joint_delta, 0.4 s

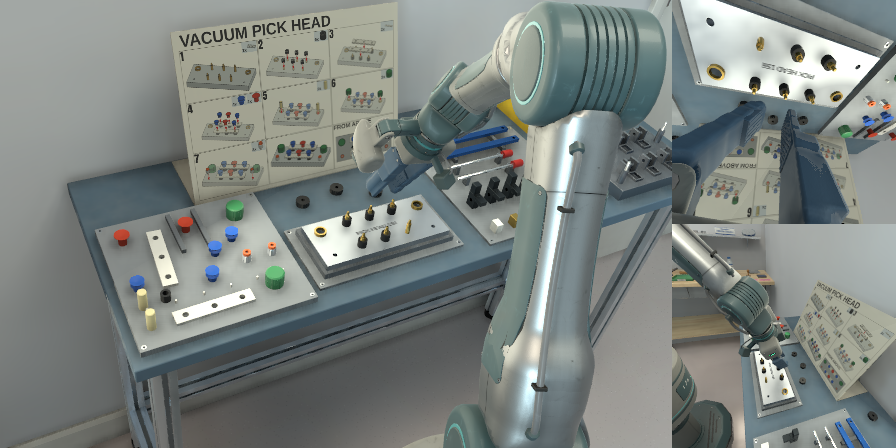R joints 28 20 112 36 36 -51, 556 -186 88, 40 17 -90, 4 98 20, 24. Torso joints 104. Camera -151 403 824, 60 -44 -67, -51 -86 11

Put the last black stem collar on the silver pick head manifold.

R382480484354574722500
